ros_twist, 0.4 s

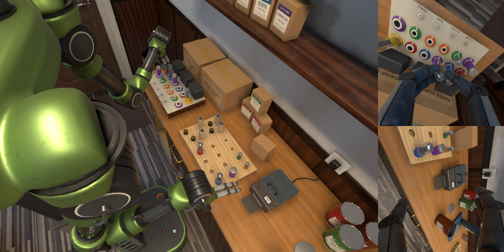R 362 -248 207, 68 -7 -73, 73 -8 68, 126, tips 0 -75 146, 12 74 147, -12 74 147. L 459 562 224, 16 1 -99, -40 91 -6, 9, tips 0 15 145, 12 -10 146, -12 -12 145. Base. Camera 160 -416 996, 25 53 -81, 90 -44 -2

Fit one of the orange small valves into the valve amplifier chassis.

right_twist: {linear: {x: 0.000, y: 0.000, z: 0.000}, angular: {x: 0.00, y: 0.00, z: 0.00}}
right_gripper: {position: 0.126}
right_thumb: {thumb_x: 0.000, thumb_y: 0.000, thumb_z: 0.000}
right_index: {index_x: 0.000, index_y: 0.000, index_z: 0.000}
right_middle: {middle_x: 0.000, middle_y: 0.000, middle_z: 0.000}
left_twist: {linear: {x: 0.000, y: 0.005, z: -0.152}, angular: {x: -0.18, y: 0.24, z: -0.45}}
left_gripper: {position: 0.000}
left_thumb: {thumb_x: 0.000, thumb_y: -0.015, thumb_z: -0.014}
left_index: {index_x: 0.000, index_y: 0.012, index_z: -0.009}
left_middle: {middle_x: 0.000, middle_y: 0.010, middle_z: -0.008}
cmd_vel: {linear: {x: 0.000, y: 0.000}, angular: {z: 0.000}}
